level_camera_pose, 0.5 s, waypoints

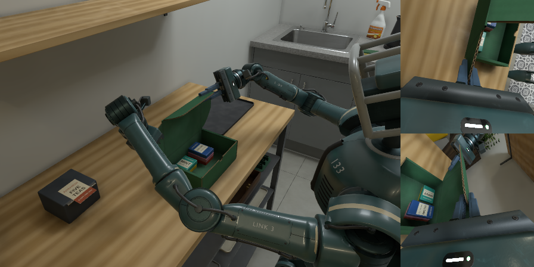R 12 444 889, -83 19 -53, -36 -90 24, 9. L -136 530 712, 25 87 43, 86 0 -51, 3. Base. Camera 1558, 0 55 83, 100 0 0
R503611472417519447464410524009 L466633428525587543586500449003 B500500500

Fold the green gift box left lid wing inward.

R512607480422530446448420531035 L466633428525587543586500449004
